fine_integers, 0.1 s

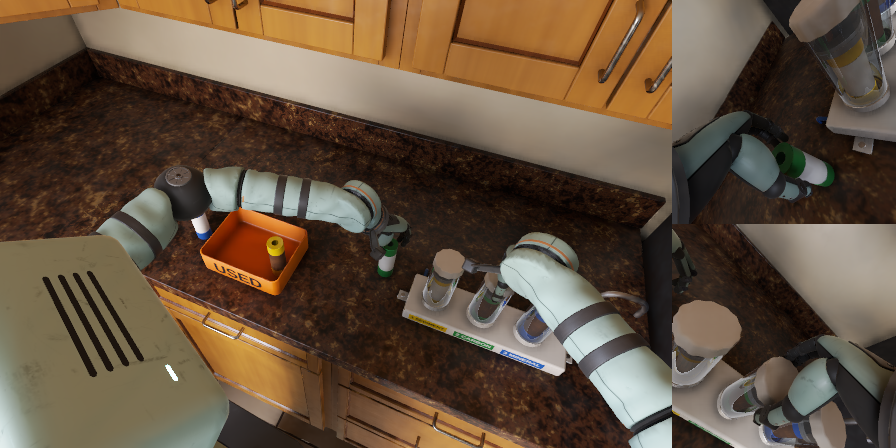R 549 -306 171, -1 1 -100, 100 -4 -1, 63, tips 12 2 104, 18 77 106, 3 77 105. L 582 -87 94, -1 1 -100, -87 50 1, 55, tips 12 -5 104, 18 -73 105, 3 -73 105. Base. Camera 78 -210 777, 57 29 -77, 46 -89 1
54907,-30614,17128,-22508,-21699,70,6257,1232,164,10438,1797,7677,10562,327,7686,10544,58185,-8728,9360,15747,-27142,-198,5488,1214,-528,10441,1772,-7280,10520,303,-7273,10476,0,0,0

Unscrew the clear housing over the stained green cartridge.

55017,-30581,17146,-27346,-15290,67,6346,1196,87,10434,1796,7699,10560,330,7709,10545,58237,-8739,9590,15747,-27142,-192,5546,1223,-474,10437,1767,-7308,10515,308,-7310,10477,-14,-6,-4
